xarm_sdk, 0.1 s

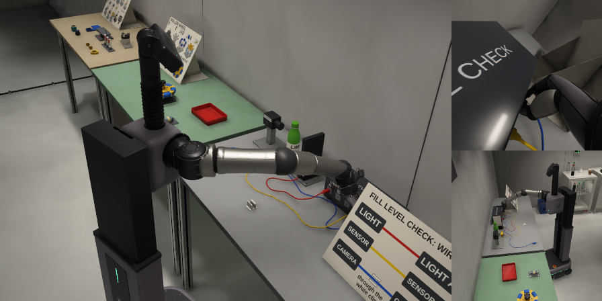R 525 -541 50, 13 -9 -99, -35 -94 4, 6, tips 14 25 105, 13 49 105, 6 38 53, -9 36 47. Base. Camera -745 -1107 1176, 60 59 -54, 70 -71 1
arm.set_servo_cartesian([525.4, -540.9, 49.9, 177.7, -9.1, -20.2])
arm.set_gripper_position(64)
arm.move_thumb(13.7, 25.0, 104.7)
arm.move_index(13.2, 49.3, 105.2)
arm.move_middle(5.6, 37.9, 52.8)
arm.move_ring(-8.7, 36.1, 46.9)
base.move(0.0, 0.0, 0.0)

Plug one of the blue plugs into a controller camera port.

arm.set_servo_cartesian([524.9, -541.9, 50.4, 177.6, -9.0, -20.4])
arm.set_gripper_position(89)
arm.move_thumb(13.7, 23.0, 104.7)
arm.move_index(13.2, 52.3, 105.1)
arm.move_middle(5.6, 38.0, 52.8)
arm.move_ring(-8.7, 36.2, 46.8)
